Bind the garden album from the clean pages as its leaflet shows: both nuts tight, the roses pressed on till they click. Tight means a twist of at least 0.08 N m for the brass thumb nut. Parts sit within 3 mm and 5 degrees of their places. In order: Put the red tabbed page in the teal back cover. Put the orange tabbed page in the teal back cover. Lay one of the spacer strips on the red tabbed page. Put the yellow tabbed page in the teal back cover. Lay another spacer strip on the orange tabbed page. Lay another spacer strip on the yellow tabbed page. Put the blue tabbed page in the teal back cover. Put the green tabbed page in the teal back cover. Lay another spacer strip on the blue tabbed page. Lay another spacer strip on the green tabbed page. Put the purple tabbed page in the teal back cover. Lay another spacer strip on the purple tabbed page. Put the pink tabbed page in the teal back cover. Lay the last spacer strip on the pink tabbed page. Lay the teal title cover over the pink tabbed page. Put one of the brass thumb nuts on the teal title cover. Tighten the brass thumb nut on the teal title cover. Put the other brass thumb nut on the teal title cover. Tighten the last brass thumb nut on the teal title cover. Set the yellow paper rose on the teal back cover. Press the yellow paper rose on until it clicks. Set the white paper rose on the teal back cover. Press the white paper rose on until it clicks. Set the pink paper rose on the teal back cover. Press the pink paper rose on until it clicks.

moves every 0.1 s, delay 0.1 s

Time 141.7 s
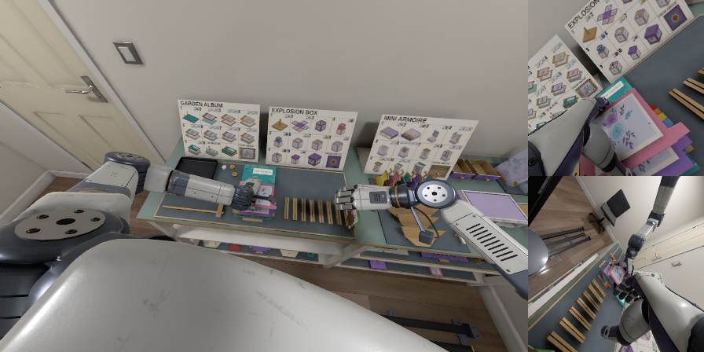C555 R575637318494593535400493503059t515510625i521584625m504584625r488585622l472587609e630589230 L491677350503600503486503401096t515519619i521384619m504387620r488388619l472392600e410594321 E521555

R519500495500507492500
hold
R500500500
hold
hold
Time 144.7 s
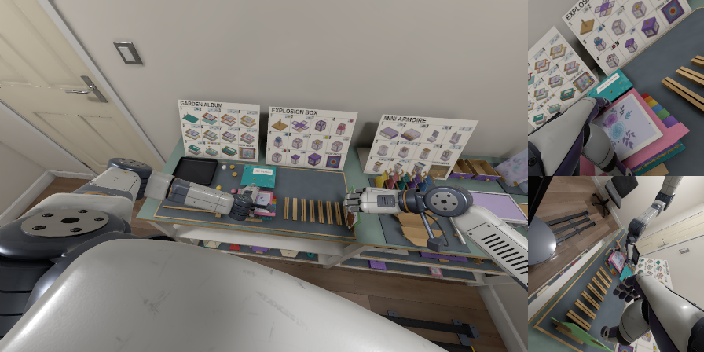C555 R582637316506593535401503511060t515509625i521584625m504584625r488585622l473587609e633584225 L489683344505600504486504401096t515519619i521384618m504386620r487387618l472392600e410597319 E521555

Lt498499500i500502501
Lt500499500i500501500r500501500
Lt501500500i500499500m500499500r499500500
Lt499502499i500497498m500497498r499497498l500497498
L500500500t502505498i500496497m500495497r500495497l500495496
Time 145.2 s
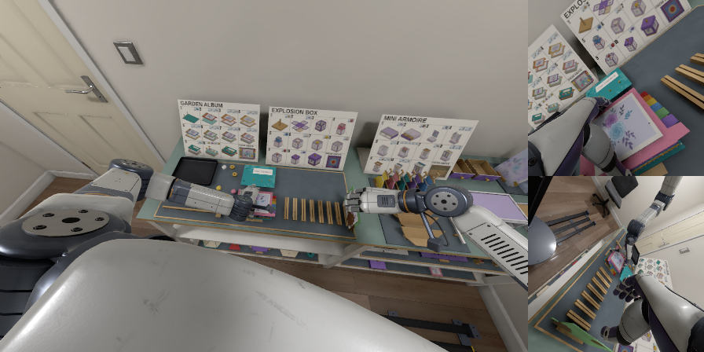C555 R582637316506593535401503511060t515509625i521584625m504584625r488585622l473587609e633584225 L489685344505600504486504401096t515520618i521382618m504385620r487386618l472392600e410598319 E521555

Lt500507496i500495496m500494496r500491494l500490491
Lt498506496i500497497r500494495
L500500500t498503498i500499499l499494494
Lt501501499
L500490500m500499500l499497497
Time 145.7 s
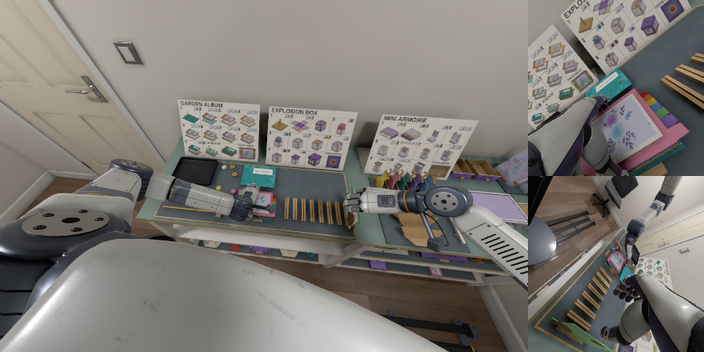C555 R582637316506593535401503511060t515509625i521584625m504584625r488585622l473587609e633584225 L489685344505600504487504401096t513528614i521378614m504379616r487378612l472385594e410598319 E521555

L499477500500499501500
L487468501500498503500
L470468501499497506500e477475501
R500500500 L452476502499495508500e470471496
L442490502498494509500e468474490
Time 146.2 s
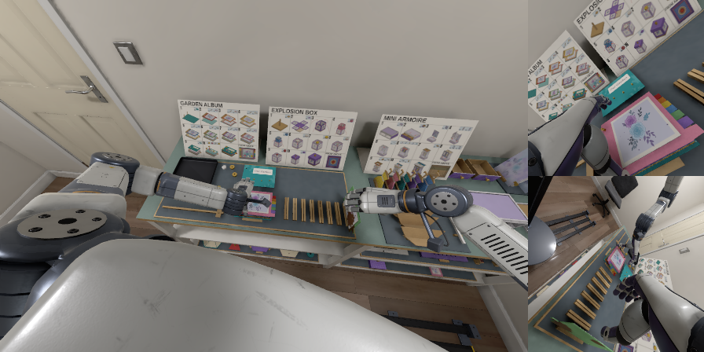C555 R582637316506593535401502511060t515509625i521584625m504584625r488585622l473587609e632584225 L481672344499600503490503401096t516528614i521378614m504378616r487378611l472384593e404592319 E521555

L438505501498494509500e471480486
L440515500498495509500e476485486
L453522498498496508500
L469526496499497506500
L484519497
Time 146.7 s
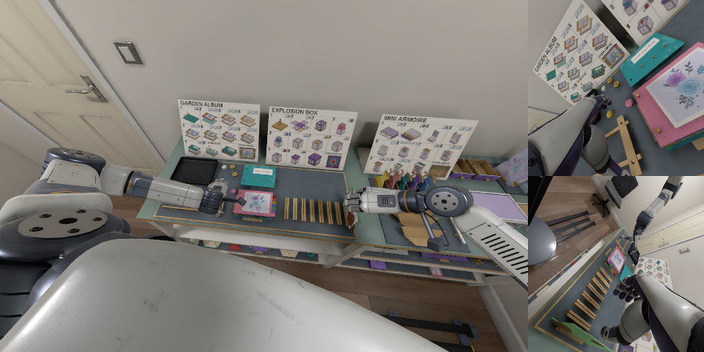C555 R582637316506593535401503511060t515509625i521584625m504584625r488585622l473587609e633584225 L453677344484599499499499400096t516528614i521378614m504378616r487378611l472384593e391582313 E521555

L494509499500499501500
hold
hold
L500505500501500500500t500498501i500503502m500503502r500501501l500500501
L500511500i500502501m500502500r500503503
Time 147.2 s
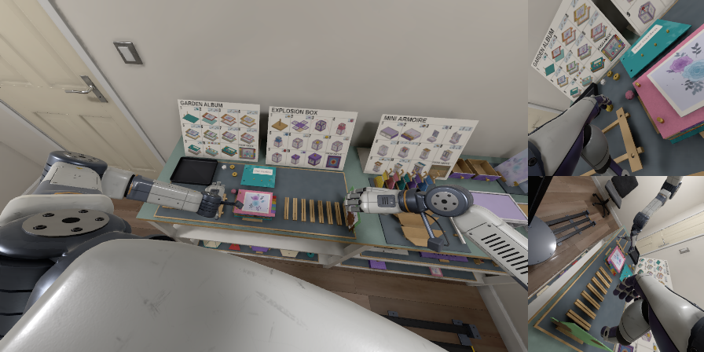C555 R582637316506593535401503511060t515509625i521584625m504584625r488585622l473587609e633584225 L450681343482598499500499400096t516528614i521378614m504378616r487378611l472384594e391583312 E521555

L500515499t500497501i500502501m500501500
L500514500t500499500m500501500
L501512500t500499501i500501501m500501501
L500508500t500499501
L500504500i499500500m500499500
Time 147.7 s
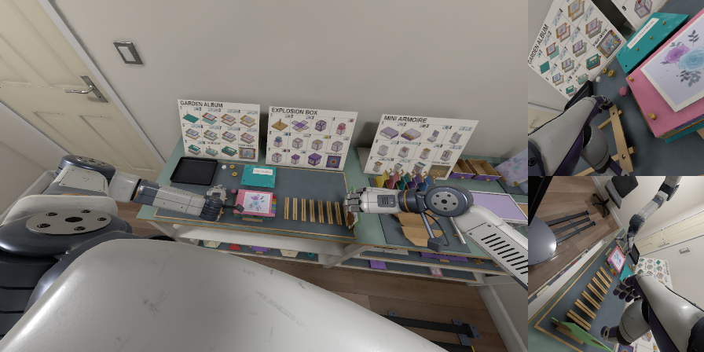C555 R582637316506593535401503511060t515509625i521584625m504584625r488585622l473587609e633584225 L450688343483598500500500400096t515525615i521381616m504381617r487381614l472385594e393587312 E521555

Lt500497501i500501500m500500501
Lt500499501i500501501m500501500
Lt500498501i500502501m500501500r500505503l500504504
Lt500498502i500504503m500505503r500506504l500503503
Lt500497502i500504503m500504503r500505503l500504504
Lt500497502i500504503m500504503r500504502l500504503
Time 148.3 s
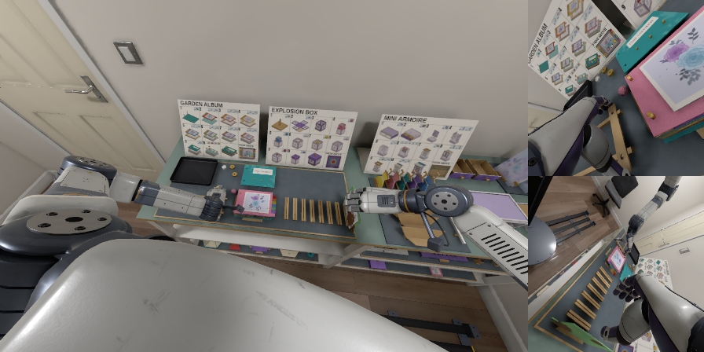C555 R582637316506593535401503511060t515509625i521584625m504584625r488585622l473587609e633584225 L450688343483598500500500400096t515522617i521384617m504382618r487385617l472387596e394588312 E521555

Lm500504503
Lt500502499i500502501m500499500r500504502l500504502
Lt500499500i500503501m500499499
hold
Lt500496501i500503501m500502500r500502501l499501501
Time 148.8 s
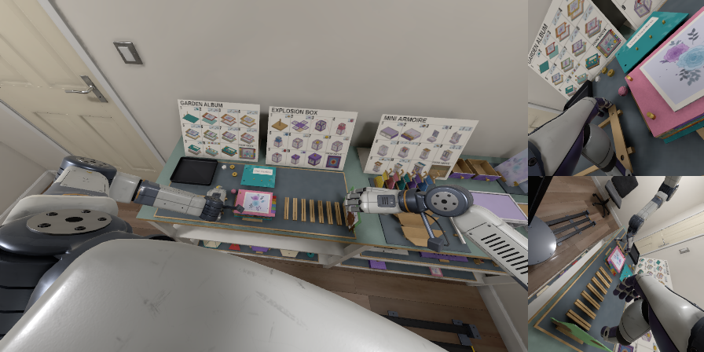C555 R582637316506593535401503511060t515509625i521584625m504584625r488585622l473587609e633584225 L450688343483598500500500400096t515522618i521386620m504386621r487391620l472394600e394588312 E521555

Lm500502501
L500499500
L500495500
L500491500t500499501
L501483501
L506475501501500500500e496488503
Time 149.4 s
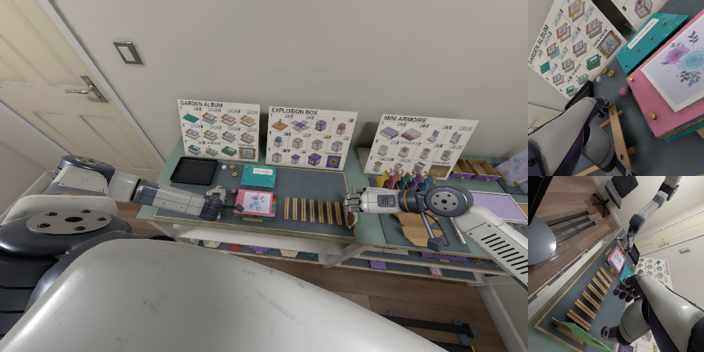C555 R582637316506593535401503511060t515509625i521584625m504584625r488585622l473587609e633584225 L450686343482598500500500400096t515520618i521386619m504387621r487393621l472395601e393587312 E521555

L523473504e506495510
L539479506501500500500e519507515
L542488507e525513516
L533495506
L518500504
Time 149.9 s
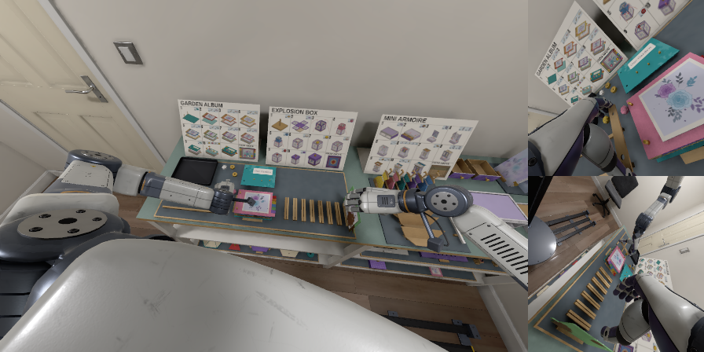C555 R582637316506593535401503511060t515509625i521584625m504584625r488585622l473587609e633584225 L463676345483598501500502400096t515520619i521386619m504387621r487393621l472395601e398587317 E521555

hold
L500500500
hold
L501500500
L507502499500501499500
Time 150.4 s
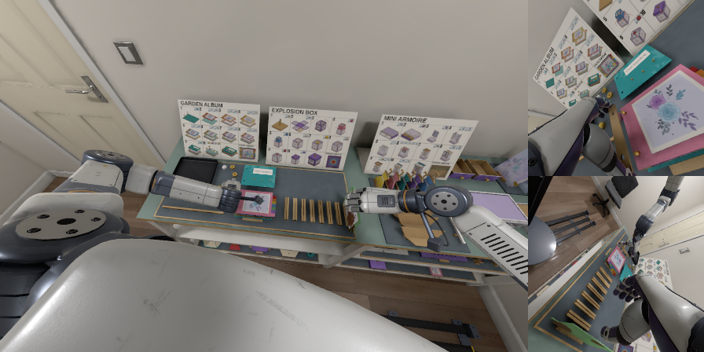C555 R582637316506593535401503511060t515509625i521584625m504584625r488585622l473587609e633584225 L467676346483598501500501400096t515520619i521386619m504387621r487393621l472395601e402589319 E521555

L512504499500501498500
L510505499
L504504500
L500505500
L499505500
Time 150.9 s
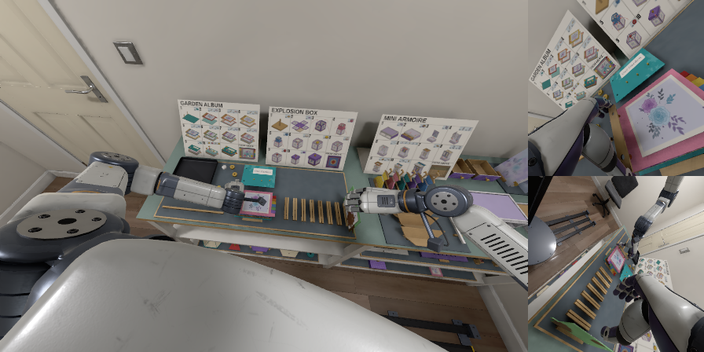C555 R582637316506593535401503511060t515509625i521584625m504584625r488585622l473587609e633584225 L471677346484599501499501400096t515520619i521386619m504387621r487393621l472395601e404591319 E521555

L500505499
L500505499
hold
hold
hold
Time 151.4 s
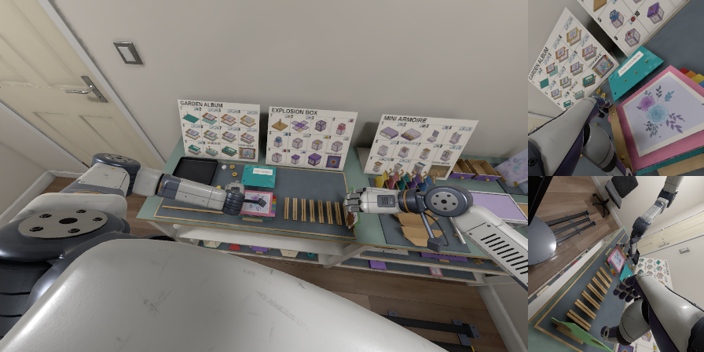C555 R582637316506593535401503511060t515509625i521584625m504584625r488585622l473587609e633584225 L471680346484599502499501400096t515520619i521386619m504387621r487393621l472395601e404592319 E521555

L500504500
L500507500
L500506500
hold
Lt500499500i500501501
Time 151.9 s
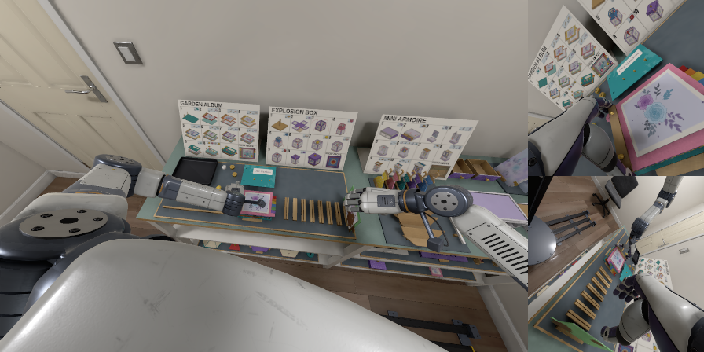C555 R582637316506593535401503511060t515509625i521584625m504584625r488585622l473587609e633584225 L471682346484599501499501400096t515520619i521386619m504387621r487393621l472395601e405593318 E521555

Lt500501499i500499499m500499499r500499499l500499499
Lt499504498i500497497m500496497r500496498l500497498
Lt504506497i500495496m500494496r500494497l500494496
Lt499505497i500495497m500495497r500490494l500491493
Lt497502498i500498499m500497498r500491494l500492494
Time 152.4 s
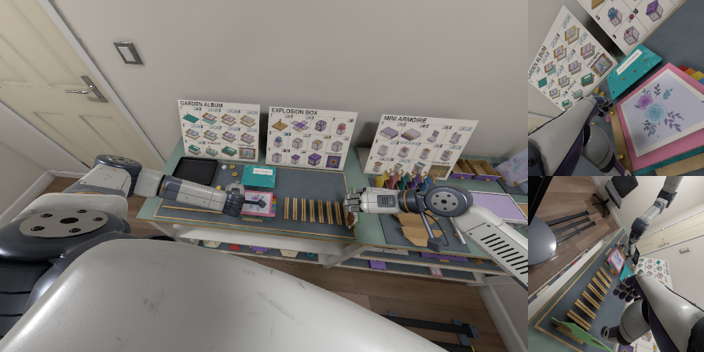C555 R582637316506593535401503511060t515509625i521584625m504584625r488585622l473587609e633584225 L471682346484599501499501400096t516524617i521383617m504384619r487389619l472391599e405593318 E521555

Lt498501499m500498499
L500498500t501505497i500495496m500493495r500492494l499494494
L500489501t502506496m500494496
L502478504499501499500
L510474517499502497500e498485508
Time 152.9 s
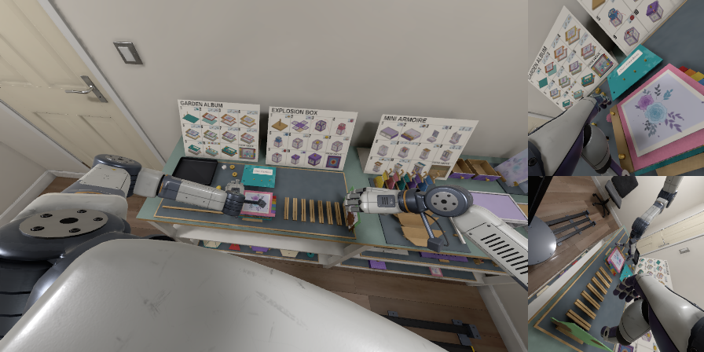C555 R582637316506593535401503511060t515509625i521584625m504584625r488585622l473587609e633584225 L471680346484599502499501400096t515530613i521377613m504376613r487376610l471381591e404593318 E521555

L519477531499502496500e506487513
L526485543499503495500e515493515
L529495548499503495500e520498515
L529499550500503495500e524500515
L530500550500503495500e527501515
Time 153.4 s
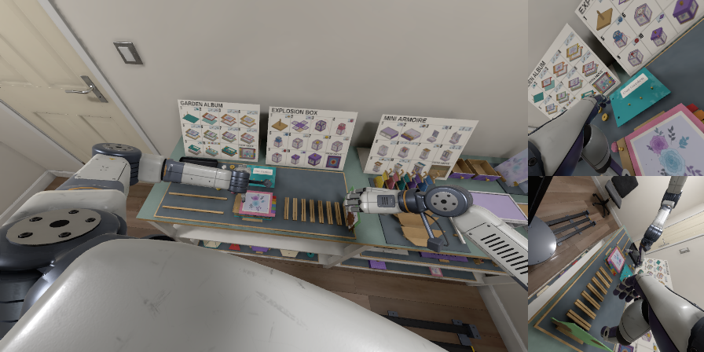C555 R582637316506593535401503511060t515509625i521584625m504584625r488585622l473587609e633584225 L481671362491600500495500400096t516532611i521375611m504375613r487374609l471381590e408588324 E521555

L528506547500503495500e529504513
L525514541500503495500e530508509
L516522527e525511504
L507524511500501498500
L501518502
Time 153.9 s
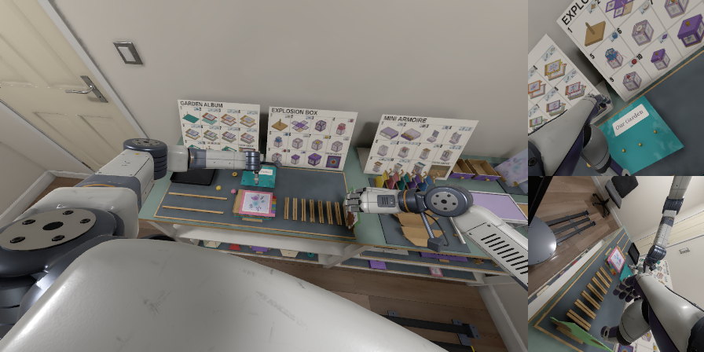C555 R582637316506593535401503511060t515509625i521584625m504584625r488585622l473587609e633584225 L494676384499600499490499400096t516532611i521375611m504375613r487374609l471381590e423590330 E521555

hold
hold
hold
L500508500t499499500i500501500r500501501l500499499
L500515501501501500500t499499501i500501501m500501501
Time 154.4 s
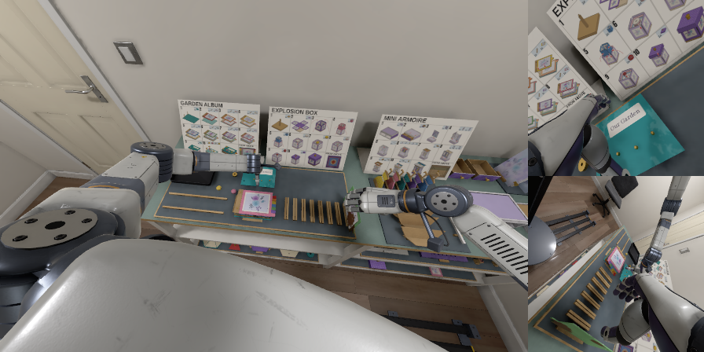C555 R582637316506593535401503511060t515509625i521584625m504584625r488585622l473587609e633584225 L495680385500600500490500401096t516532611i521375611m504375613r487374609l471380590e425592330 E521555

L500518500
L500517500
L500513500
L500509500
hold
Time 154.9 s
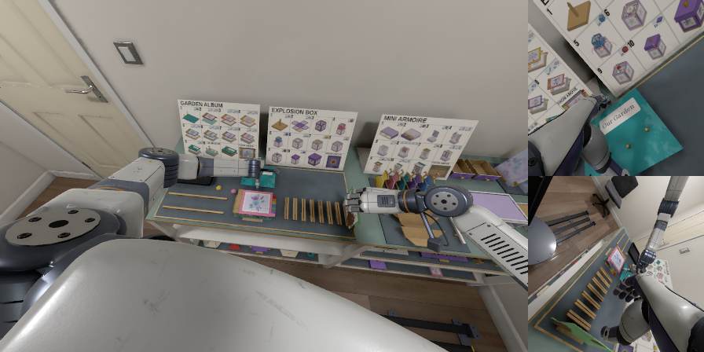C555 R582637316506593535401503511060t515509625i521584625m504584625r488585622l473587609e633584225 L495688385500600500489500401096t515531612i521376612m504376614r487375610l471380589e428597328 E521555

Lt500496503i500506504m500505504r500505504l501505505
Lt500495503
Li500505504m500505504r500505504l501505505
Li500499500m500505503r500505504l500504503
Lt500501500i500501501m500501500r500505504l500504503
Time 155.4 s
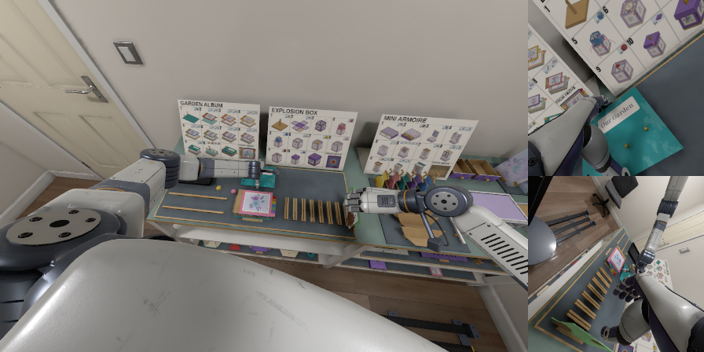C555 R582637316506593535401503511060t515509625i521584625m504584625r488585622l473587609e633584225 L495689385500600500489500401096t515527614i521380616m504381618r487380614l472385594e428597328 E521555

L500501500t500497501i500504501m500501499
L500500500t500495502m500501499r500504501
L500497500i500503501r500503501
L500492500t500494503i500506503m500504502r500505502l500503502
L500480500t499496502i500507504r501504502
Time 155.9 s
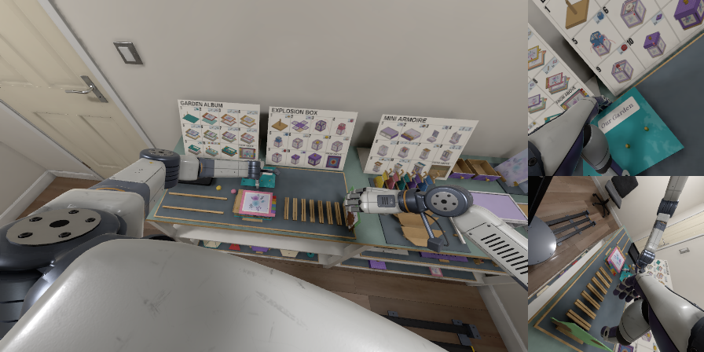C555 R582637316506593535401503511060t515509625i521584625m504584625r488585622l473587609e633584225 L495688385500600500489500401096t516524616i521382616m504382617r487383616l472388597e428597328 E521555

L499470496500500499500t498496501r501505502e485484505
L498469477t497496501e477484501
L496476455499500498500t496497501e471491494
L495488438499500498500e471500487
L494497435499499498500e476505484
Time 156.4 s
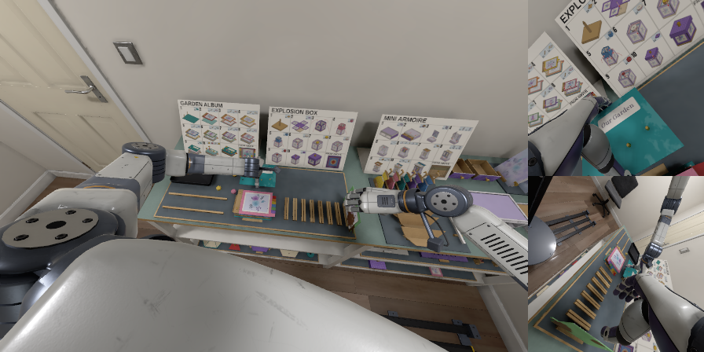C555 R582638316506593535401502511060t515509625i521584625m504584625r488585622l473587609e633584225 L494676376501600500489501401096t516523617i521381617m504382619r487383616l472391599e419591328 E521555

L496502443499500498500e484507486
L497502458e489506490
L498502476
L499501492
Lt496499499i500508503m501504501r500506502
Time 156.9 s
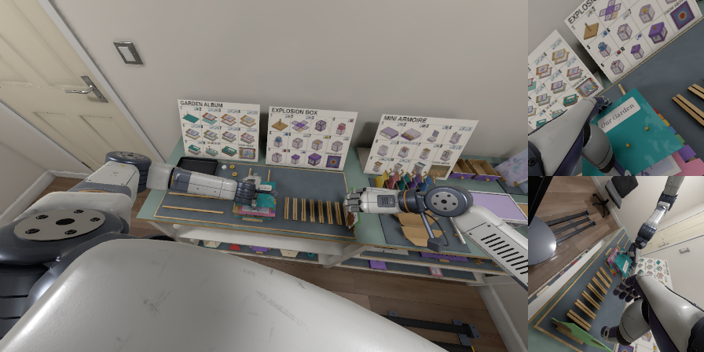C555 R582637316506593535401502511060t515509625i521584625m504584625r488585622l473587609e633584225 L492675351504600500489500401096t516523617i521381617m504382619r487383616l472391599e411594322 E521555

hold
L500500499
L499501492
L497502485t502494503m499503502r500499500l500496497
L495503482501501500500i500501501r500498499
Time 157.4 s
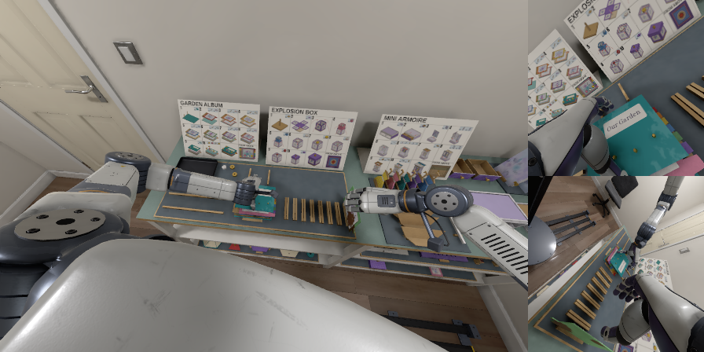C555 R582637316506593535401503511060t515509625i521584625m504584625r488585622l473587609e633584225 L492676350504600500489500401096t512522616i521388619m505386619r487388618l472391599e410594322 E521555

L495503485t503504499i500496499m499498500r500497499l500497498
L497504490500501500500t501503499i500494498r500498499
L499505496t502503499i500497499
L500506500
L500506500m501500500
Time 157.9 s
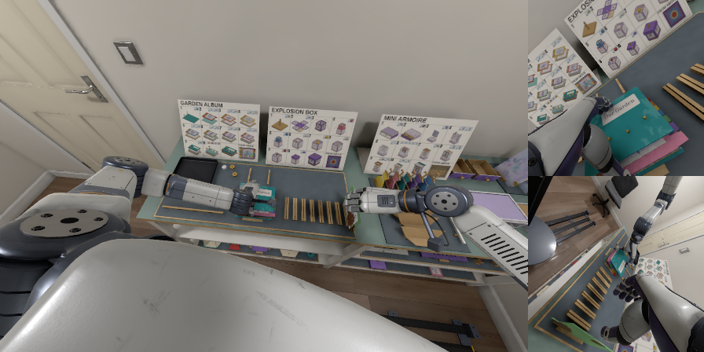C555 R582637316506593535401503511060t515509625i521584625m504584625r488585622l473587609e633584225 L490677344504600500488501401096t516522617i521384618m504384620r487384616l472387596e408596319 E521555

L500506500
L500506500t499500500
hold
Lt498500500
Lm500501501
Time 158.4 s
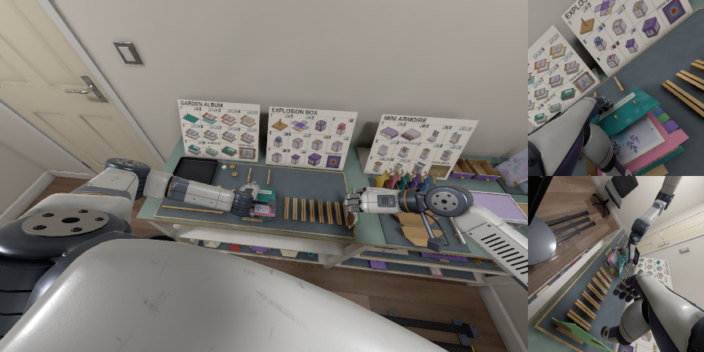C555 R582637316506593535401503511060t515509625i521584625m504584625r488585622l473587609e633584225 L490680344504600500488501401096t516522618i521385619m504384619r487384616l472387596e409597319 E521555

L500500500i500499500r500499499l500499499
L500499500t500501500m500501500
L500498500
L500497500m499501500
L500497500
L500497500
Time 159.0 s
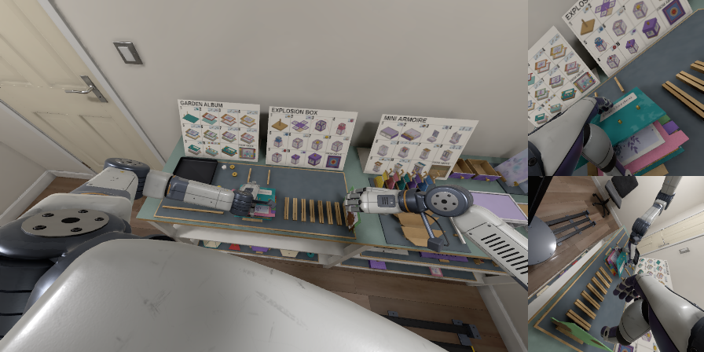C555 R582637316506593535401503511060t515509625i521584625m504584625r488585622l473587609e633584225 L490679344504600500488501401096t515522618i521384619m504383619r487383615l472386595e409597319 E521555

L500496500
L500496500m500501500
L500496500
L499495500
L499493501t500502499i500495496m500495496r500495496l499495496
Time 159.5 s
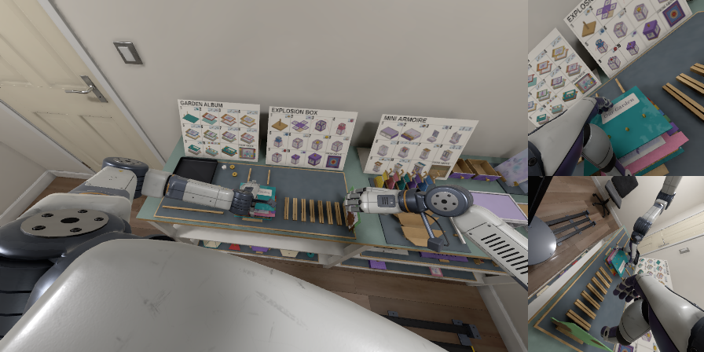C555 R582637316506593535401503511060t515509625i521584625m504584625r488585622l473587609e633584225 L490677344504600500487501401096t515523618i521384619m504384619r487383615l472386595e408596319 E521555

L500492506500499503500t499508494i500492493m500490492r500492494l499493494
L500492511500498506500m500492494
L501495516500498508500t499505496
L500499517500498508500t501502498
L501500512501498505500l500499499
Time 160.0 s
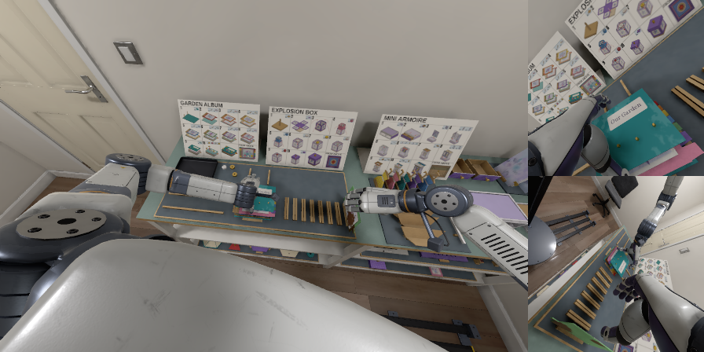C555 R582637316506593535401503511060t515509625i521584625m504584625r488585622l473587609e633584225 L490674349496600500490500401096t514531612i521376612m504375613r487375610l471380589e410595321 E521555

hold
hold
hold
L498508499499502501500t500498501r500501501l500501501
L497514498498503501500t500495503i500502501m500501500
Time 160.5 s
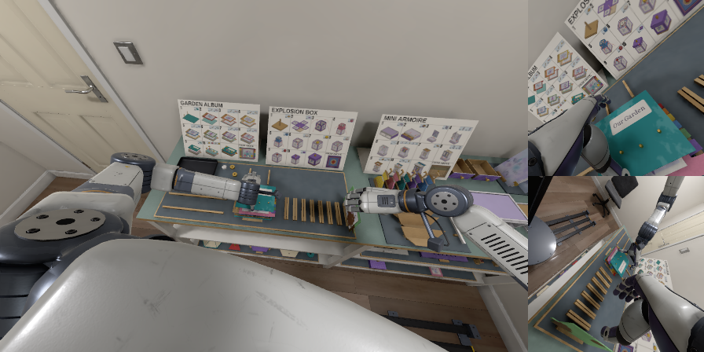C555 R582637316506593535401503511060t515509625i521584625m504584625r488585622l473587609e633584225 L490674351493600501491500400096t515532611i521376612m504375613r487375609l471379588e413595323 E521555

L497516498t500499501i500499500m500499500e502501500
L499512500t500498502i500501501m500501501e503501501
L500508501t500495503i500503502m500502501
L500505500t500502499i500501500m501500500
Lt500503498i500499500m500500501
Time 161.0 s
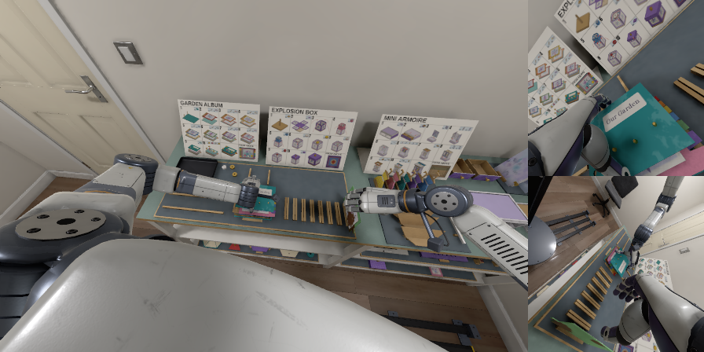C555 R582637316506593535401503511060t515509625i521584625m504584625r488585622l473587609e633584225 L489680350492600499489498401096t515526615i521378613m504377613r487376610l471380589e414596322 E521555

hold
Lt500497502i500504503m500505504r500505504l501503504
Li500506504m500506504
Lt500496502i500506504m500506504r500505504l501504504
Lt500497501i500500501m500505503r500504503l500504504
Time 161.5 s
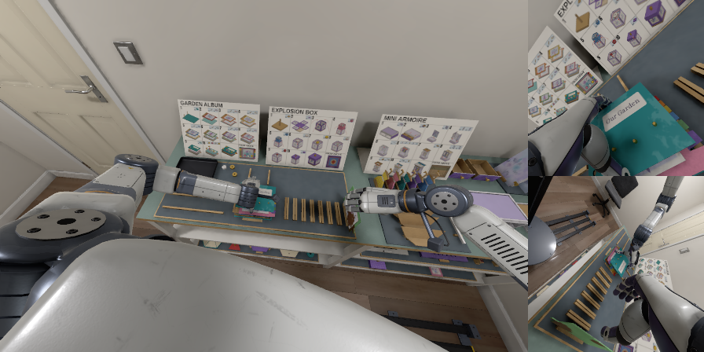C555 R582637316506593535401503511060t515509625i521584625m504584625r488585622l473587609e633584225 L489681350492600500489499401096t515527614i521380615m504381617r487380614l472384593e414596322 E521555

Lt500501499i500501500m500499500r500505503l500504503
Lt500498501i500503501m500500499r500502501
Lt500494503i500504501m500501499r500502501
Lr500503501
Lt499494503i500506503m500503502l500502502
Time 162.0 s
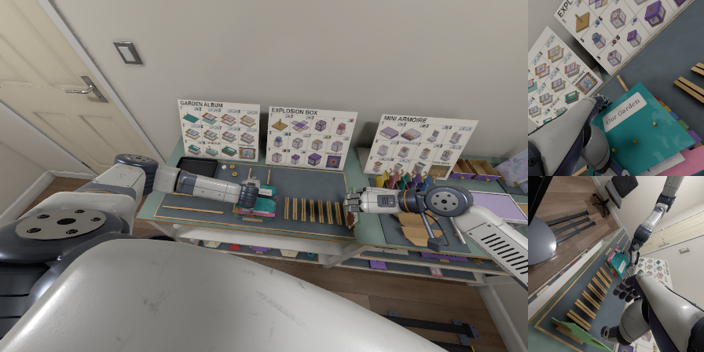C555 R582637316506593535401503511060t515509625i521584625m504584625r488585622l473587609e633584225 L489680350492600499489499401096t516525615i521382616m504382618r487382616l472388597e414596322 E521555

Lm500504502r500504502
L500500500
L500499500t498496501
Li500506503r501505502
L500499501
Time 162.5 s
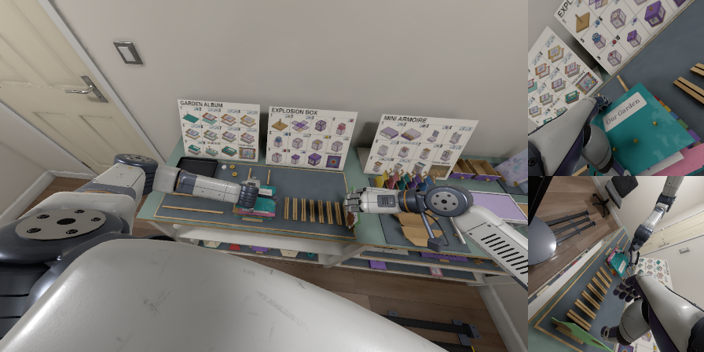C555 R582637316506593535401503511060t515509625i521584625m504584625r488585622l473587609e633584225 L489680350492600499489498401096t516523617i521382616m504383619r487382616l472390599e414596322 E521555

hold
hold
Lt496499500i500508503r501506502
L500500499
L499499496500501500500
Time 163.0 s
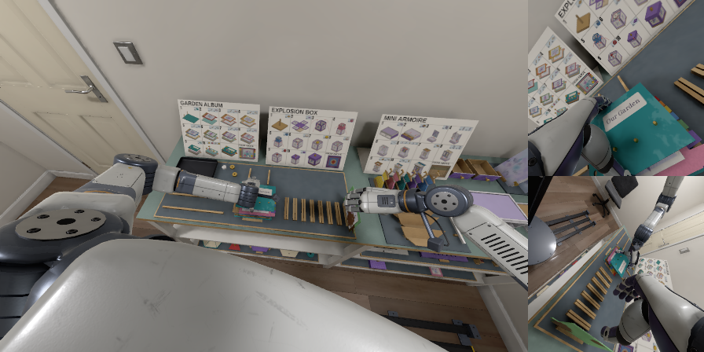C555 R582637316506593535401503511060t515509625i521584625m504584625r488585622l473587609e633584225 L489680350492600500489499401096t516523616i521382616m504383619r488383616l472390599e414596322 E521555

L497498493
L495498490500500499500
L495499489500500498500
L496499489
L496500490500501499500
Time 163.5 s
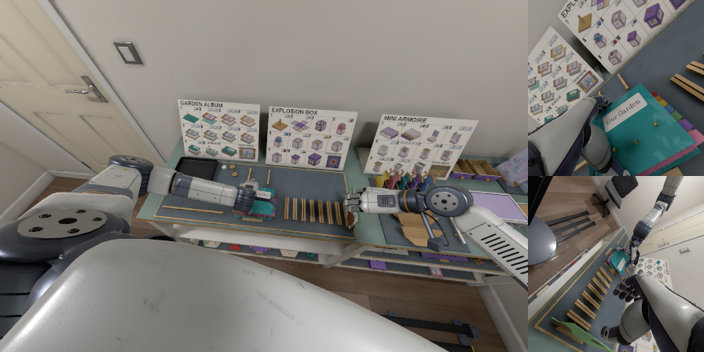C555 R582637316506593535401503511060t515509625i521584625m504584625r488585622l473587609e633584225 L487679346493600500488499401096t515524616i521382616m504383619r488383616l472390599e411596321 E521555

hold
L499501498500500499500
L500501500
L500502500500500498500
L500503500500500497500
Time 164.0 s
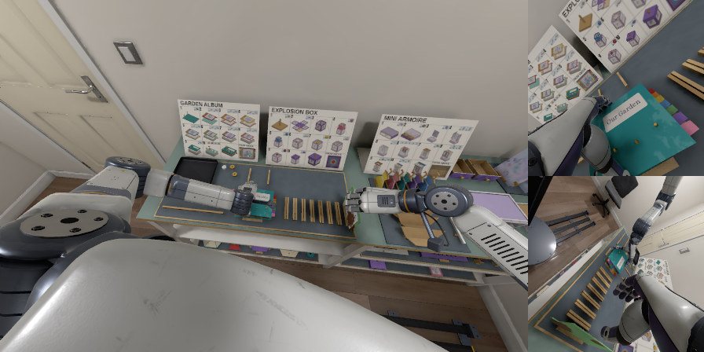C555 R582637316506593535401503511060t515509625i521584625m504584625r488585622l473587609e633584225 L486680344495600500488499401096t515524616i521383616m504383619r488383616l472390599e409596319 E521555

L499504500499500496500t499498501i500507504m501504502r500505502l500501501
L499504499499500497500
hold
hold
hold
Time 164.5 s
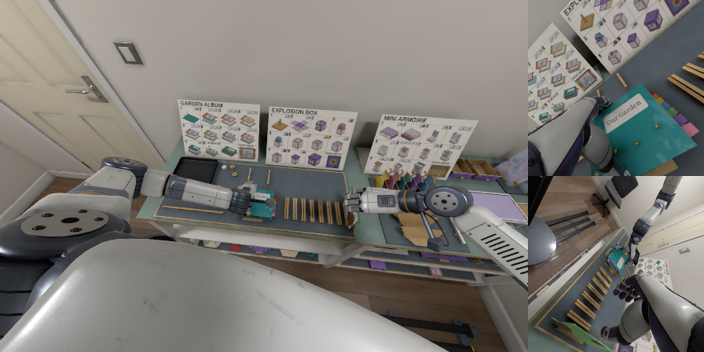C554 R582637316506593535401503511060t515509625i521584625m504584625r488585622l473587609e633584225 L486680345499600499488499401096t514523617i521384618m505385620r488385617l472391599e408596319 E521555

L499506499501499499500t500497501
L499508500t499498501i500505502m500501500r500503501
L499509500500499499500t500499500i500502501r500501501
Lt499500499i500499499m500499499r500499500l500499499
Lt501502498i500498498m500498498r500498498l500497498
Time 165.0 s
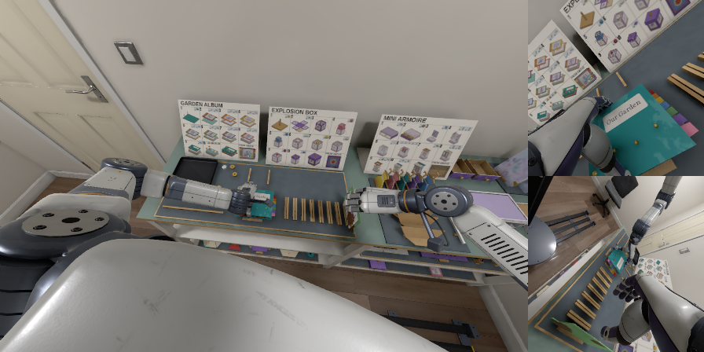C554 R582637316506593535401503511060t515509625i521584625m504584625r488585622l473587609e633584225 L486681345501600498488498401096t515524617i521382617m505384619r487383616l472391599e408596319 E521555

Lt500505497i500497497m500496497r500497497l500496497
Lt498506496i500494495m500492494r500493494l499488490
Lt499506495l499491492
Lt500502498i500498499m500497498l499495495
L500499500t501500500l499497497
